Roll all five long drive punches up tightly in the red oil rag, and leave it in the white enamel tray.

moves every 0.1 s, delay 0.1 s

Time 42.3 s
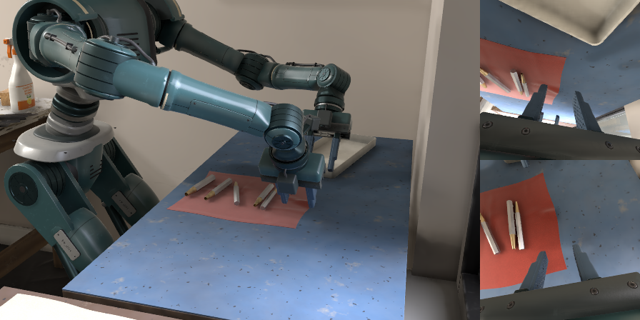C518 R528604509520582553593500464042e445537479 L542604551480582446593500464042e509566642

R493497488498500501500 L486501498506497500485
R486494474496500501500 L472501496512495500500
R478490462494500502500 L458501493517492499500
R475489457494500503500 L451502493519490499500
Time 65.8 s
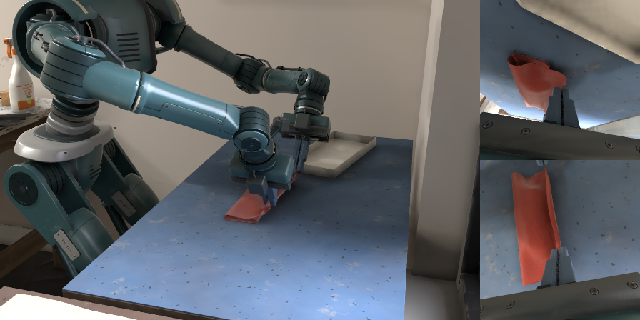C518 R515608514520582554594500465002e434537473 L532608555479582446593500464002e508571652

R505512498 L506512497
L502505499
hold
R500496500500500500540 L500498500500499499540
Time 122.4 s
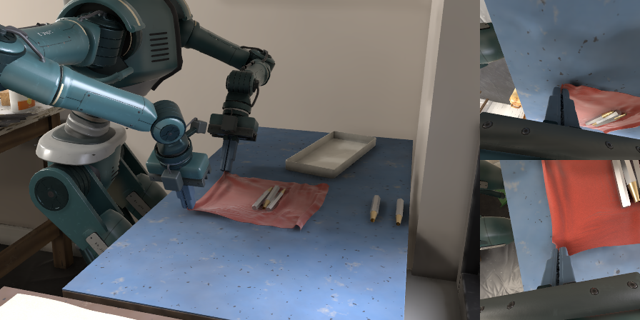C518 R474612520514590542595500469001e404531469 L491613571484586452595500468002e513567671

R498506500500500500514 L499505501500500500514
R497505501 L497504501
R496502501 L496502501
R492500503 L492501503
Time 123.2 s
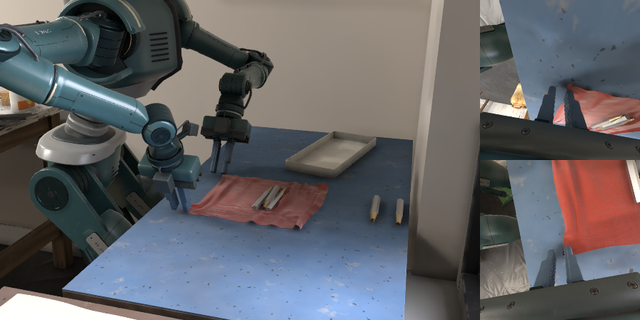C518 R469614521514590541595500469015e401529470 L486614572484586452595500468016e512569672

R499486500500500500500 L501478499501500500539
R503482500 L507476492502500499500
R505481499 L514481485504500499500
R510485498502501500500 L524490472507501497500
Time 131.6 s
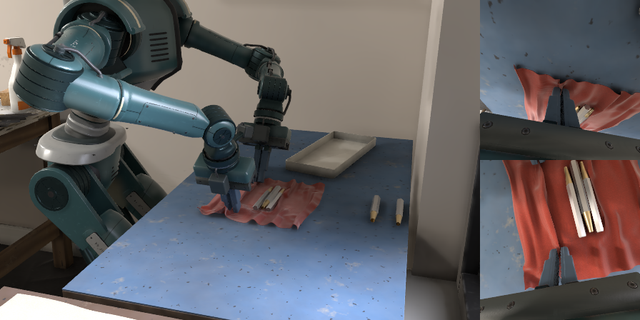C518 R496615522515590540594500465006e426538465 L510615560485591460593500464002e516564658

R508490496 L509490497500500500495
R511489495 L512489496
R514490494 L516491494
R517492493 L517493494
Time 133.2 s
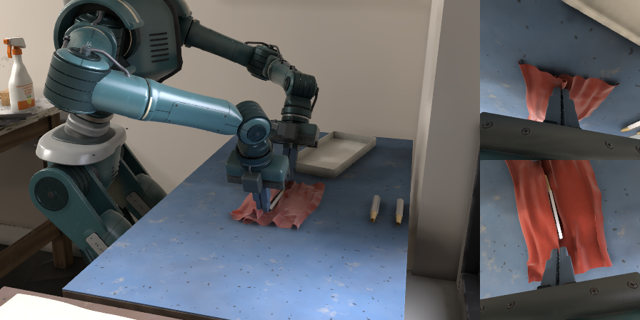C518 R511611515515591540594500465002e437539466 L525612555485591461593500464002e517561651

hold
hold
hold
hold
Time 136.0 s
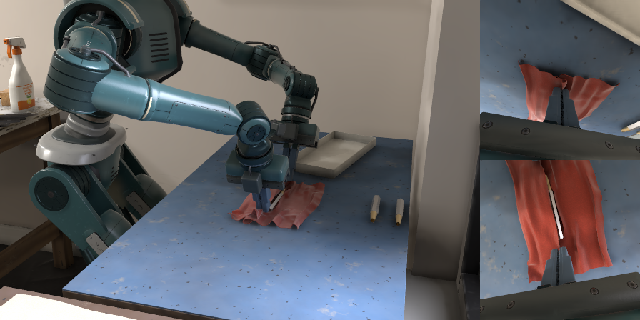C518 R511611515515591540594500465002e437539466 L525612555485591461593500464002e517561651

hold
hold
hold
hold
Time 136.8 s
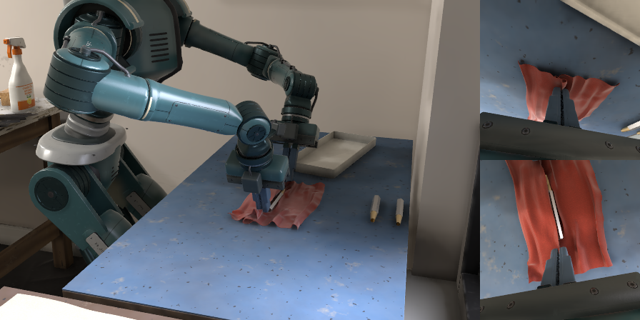C518 R511611515515591540594500465002e437539466 L525612555485591461593500464002e517561651

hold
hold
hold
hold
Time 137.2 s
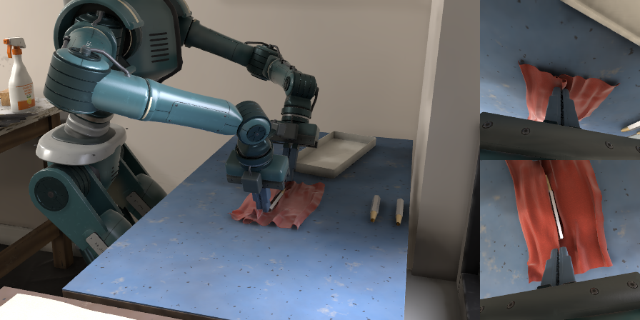C518 R511611515515591540594500465002e437539466 L525612555485591461593500464002e517561651

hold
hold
R502501499 L502501500
R503502499500500500516 L503502499500500500516
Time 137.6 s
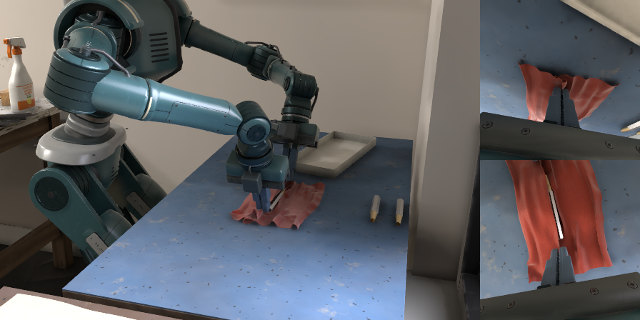C518 R511611515515591540594500465002e437539466 L526612555485591461593500464002e517561651

R504502499 L504502498
R504501498 L504501498
R506500497 L506500498
R507498497 L507498497
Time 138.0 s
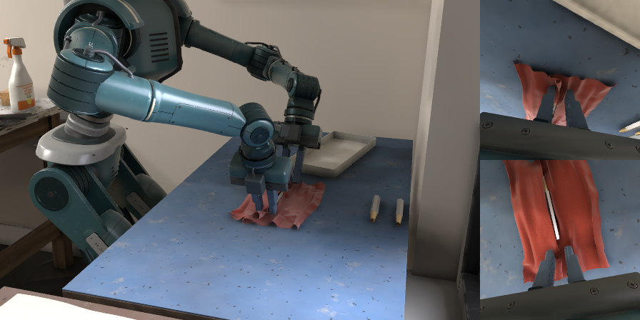C518 R513612515515591540594500465018e438540466 L527613554485591461593500464018e517561650

R506488498 L506490499
R506478498499500500540 L504481503500500500512
R513477500497500501540 L502479512498500501500
R524482503493499502540 L500482520497500501500e504492526
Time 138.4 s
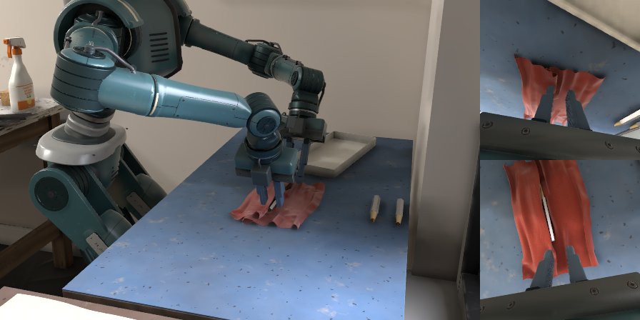C518 R516606514515591539594500465026e439539466 L529607555485591460593500464025e518559649

R539489507488498504540 L497489530495500502500
R551494510485498505540 L495491537494500502500
R557497512483497506540e573494532 L494493540493500503500
R557497511483497506538 L494493539493500503500
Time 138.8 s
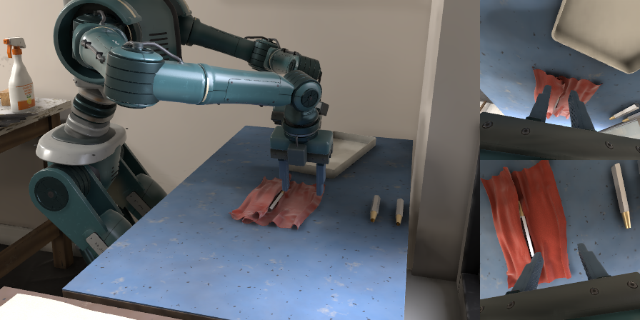C518 R533602517508597523595500467062e457538471 L528603568483587453594500465030e518558664

R556497510484497505500 L494494535494500503500
R552500507487498504500 L496495528496500502500
R548503503492499502500 L498497516498501501500
R544505501495499501500 L499499506
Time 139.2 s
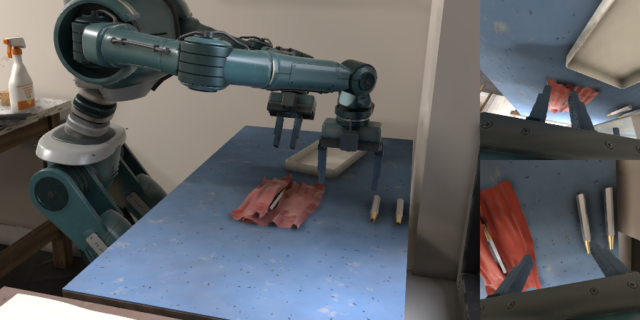C518 R556601521500600503596500471096e484536490 L526600581480582447594500465030e513560681

R537507499
R530506498
R517504498
hold
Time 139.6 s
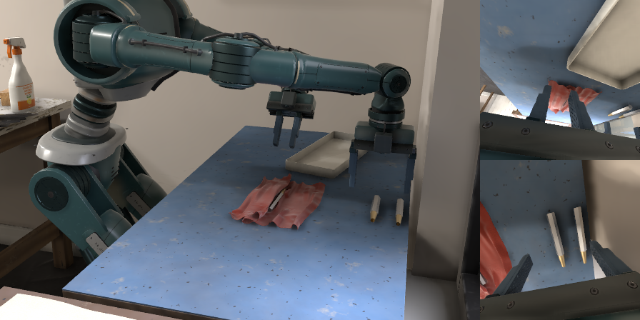C518 R570603522499600500596501472096e496539508 L526600582479582447593500464030e512560683

L500500500
R500501499
hold
R500502499500500500508
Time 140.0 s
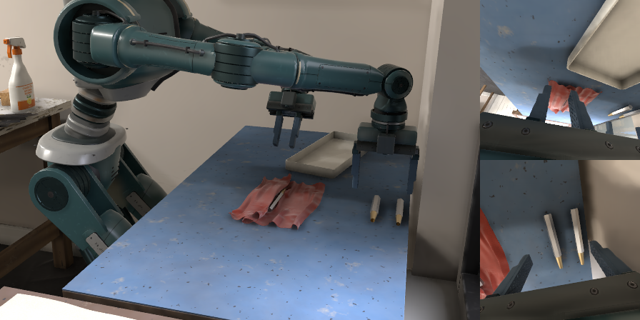C518 R571603521500600500596500472096e497539510 L526600582479582447593500464030e512560683

R501510499500501500500
R502518499
R502520500500501500500
R501517499
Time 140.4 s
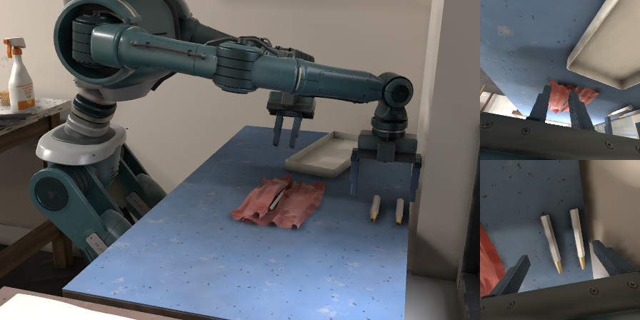C518 R572608521500600500596500471104e498541511 L526600582479582447593500464030e512560683

R501515500
R500514500
R500509500
hold
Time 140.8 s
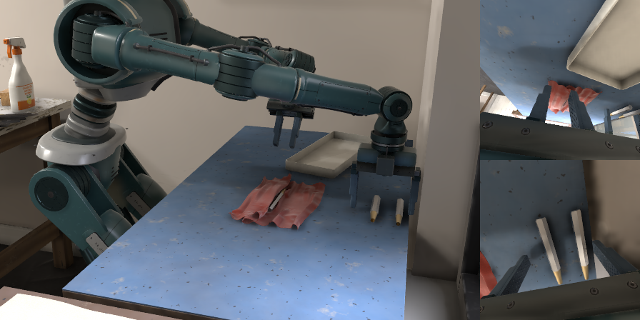C518 R572614521500600500595500470104e498545514 L526600582479582447593500464030e512560683

R500500500
R500500500500500500460
R500500500500500500460
R500500500500500500460
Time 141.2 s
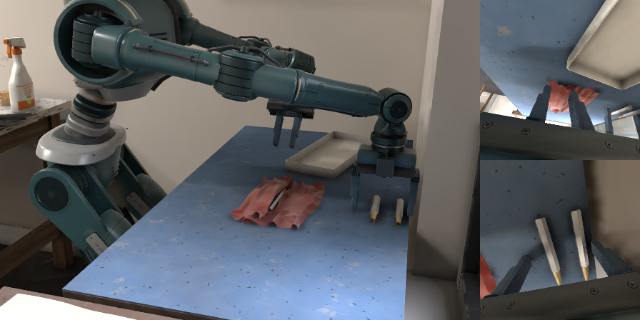C518 R572615521500600500595500470095e498545514 L526600582479582447593500464030e512560683

R500500500500500500460
R500500500500500500460
R500500500500500500460
R500500500500500500460
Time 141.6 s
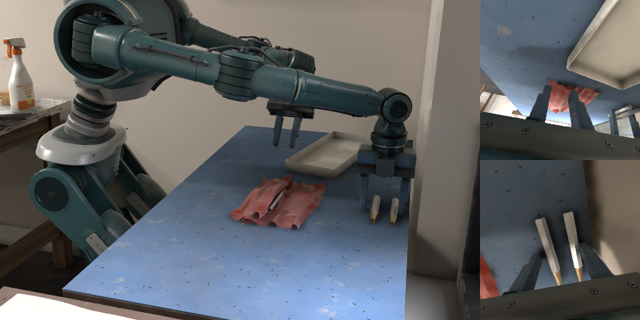C518 R572615521500600500595500470059e498545514 L526600582479582447593500464030e512560683

R500500500500500500460
R500500500500500500460
R500500500500500500463
hold
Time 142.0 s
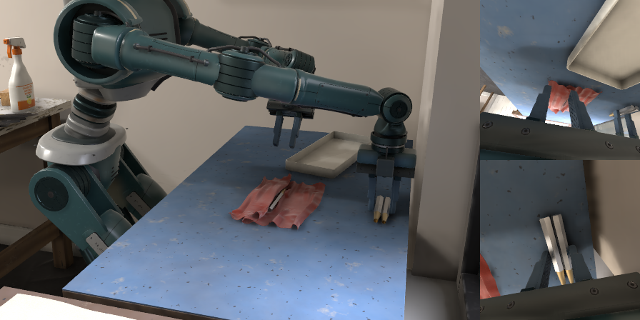C518 R572615521500600500595500470030e498545514 L526600582479582447593500464030e512560683

hold
hold
hold
hold
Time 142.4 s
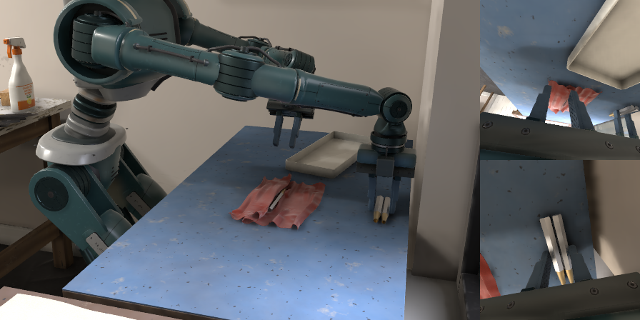C518 R572615521500600500595500470030e498545514 L526600582479582447593500464030e512560683

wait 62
R500490500
R499480500
R495474501
R488478504
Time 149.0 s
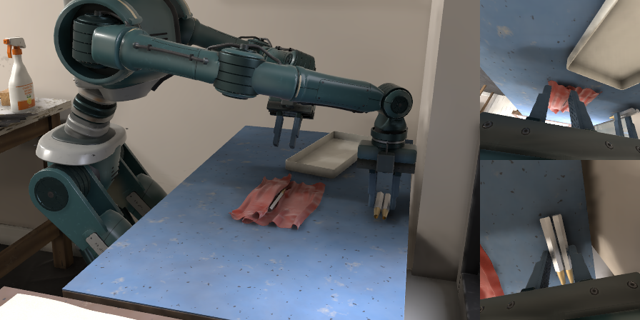C518 R572611521500600500595500470030e498543513 L526600582479582447593500464030e512560683

R475486507500501500500
R463493510
R455497513501501500500
R451498515
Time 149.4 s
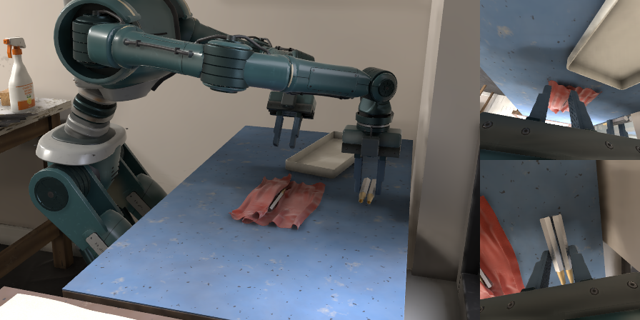C518 R562605523500600500595499469030e491538500 L526600582479582447593500464030e512560683

R451498514501501501500
R451498514501502501500e477493476
R452498514
R452499514
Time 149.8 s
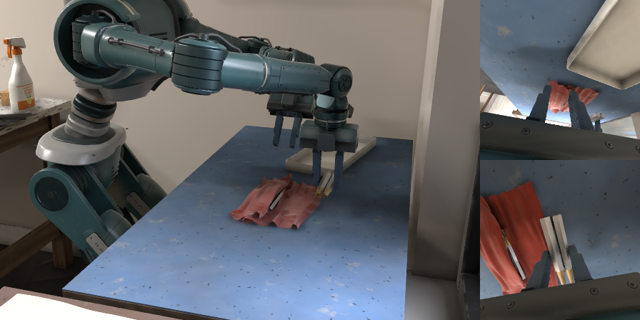C518 R541604529500600500595500468030e480536486 L526600582479582447593500464030e512560683

R455500514500501501500
R459501513
R467504511
R476506508501501500500
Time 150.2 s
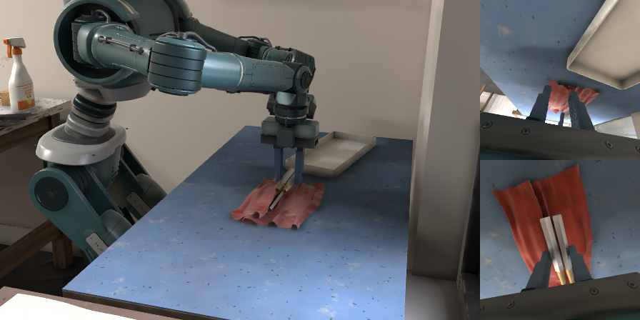C518 R523604534500600500594500467030e472535480 L526600582479582447593500464030e512560683

R487505505
R495502502500500500500
hold
hold
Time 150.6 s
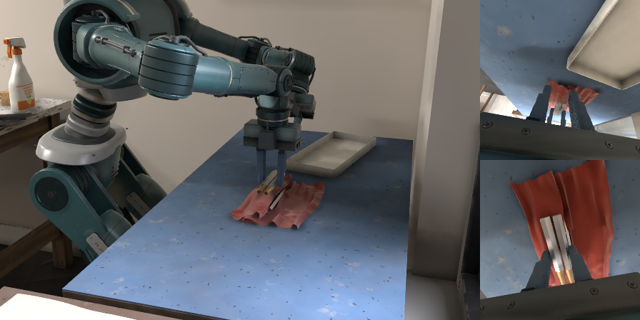C518 R516606536500600500594500466030e470537478 L526600582479582447593500464030e512560683

hold
hold
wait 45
R499503500
R499506500
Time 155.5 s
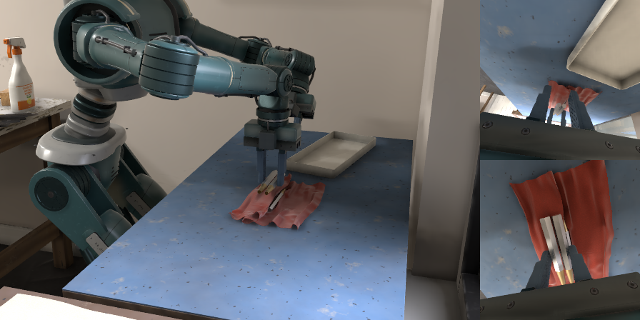C518 R516606536500600500594500466030e470537478 L526600582479582447593500464030e512560683

R500507500
R501507500
R501506500
R501505500
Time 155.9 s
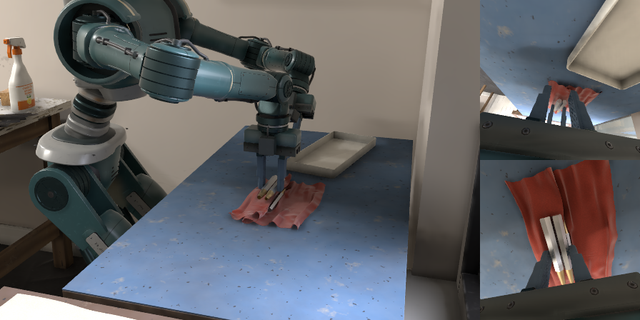C518 R516610536500600500594500466030e470538478 L526600582479582447593500464030e512560683

hold
R500501500
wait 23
R500500500
R500501500
hold
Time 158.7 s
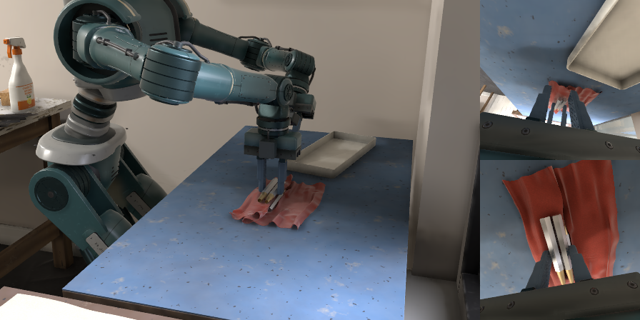C518 R516611536500600500594500466030e470539479 L526600582479582447593500464030e512560683

hold
hold
hold
hold
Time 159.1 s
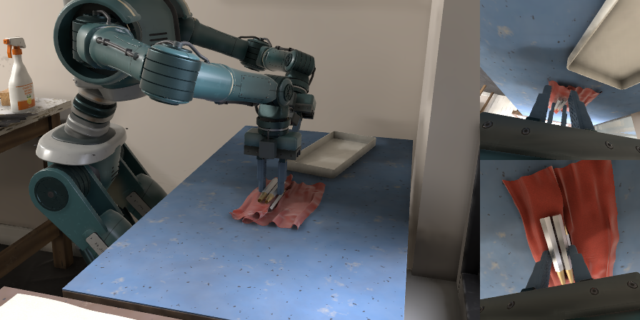C518 R516611536500600500594500466030e470539479 L526600582479582447593500464030e512560683

hold
hold
hold
hold
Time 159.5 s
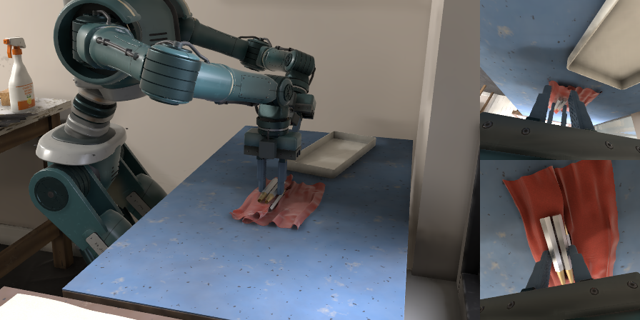C518 R516611536500600500594500466030e470539479 L526600582479582447593500464030e512560683

hold
hold
hold
hold
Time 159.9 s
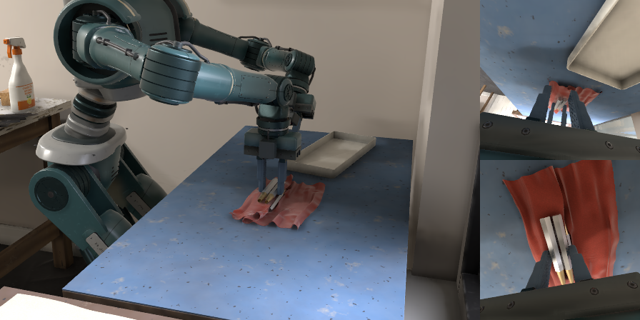C518 R516611536500600500594500466030e470539479 L526600582479582447593500464030e512560683

hold
R500500500500500500510
R500499500500500500509
hold
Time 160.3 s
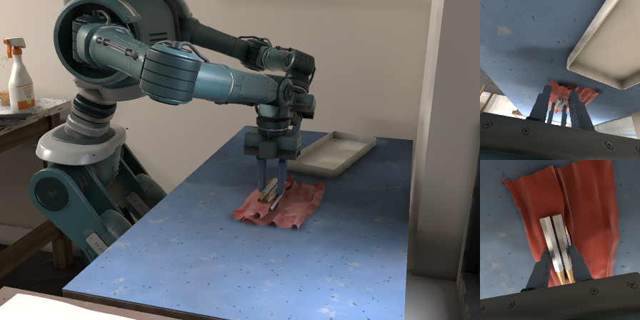C518 R516611536500600500594500466035e470539479 L526600582479582447593500464030e512560683

hold
R500499500
hold
hold
